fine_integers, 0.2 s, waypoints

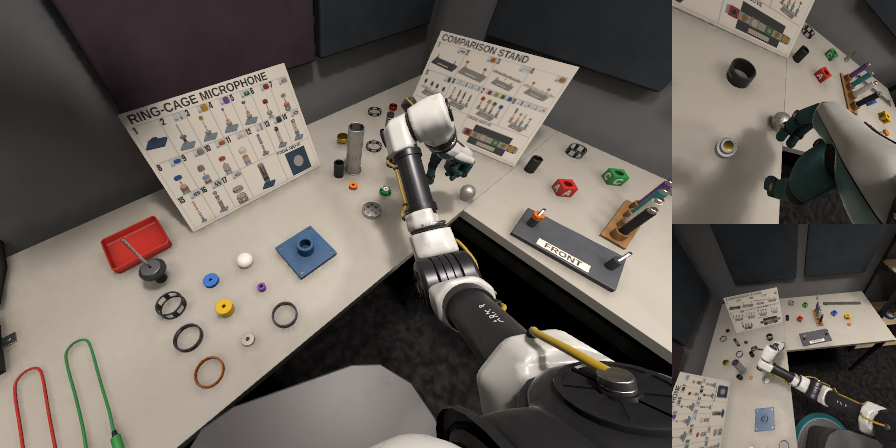R 527 -463 109, -1 -1 -100, 7 -100 1, 44, tips 15 17 124, 24 76 125, 6 77 125, -10 40 66, -21 39 59. Base. Head -18 48. Camera 99 -29 596, 58 -20 -79, -31 -95 2
52715,-46273,10941,31336,1149,-221,4435,1503,1704,12440,2362,7622,12534,588,7655,12507,-966,4029,6577,-2095,3872,5931,0,0,0,-3147,8388

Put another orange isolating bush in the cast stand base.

56240,-41345,10241,31372,2112,-188,4474,1512,1652,12434,2365,7617,12536,586,7649,12511,-972,4045,6530,-2070,3862,5923,1,-2,-3,-3140,8387
